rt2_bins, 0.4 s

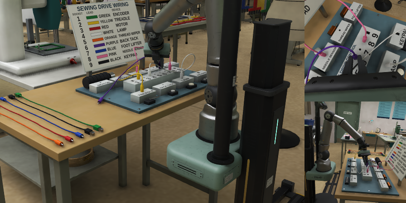R 465 -153 97, 28 -51 -82, -87 -50 1, 13. Base. Camera -645 1133 539, 63 -70 -34, -74 -67 1

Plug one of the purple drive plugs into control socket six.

0 128 128 116 130 129 128 255 128 128 128
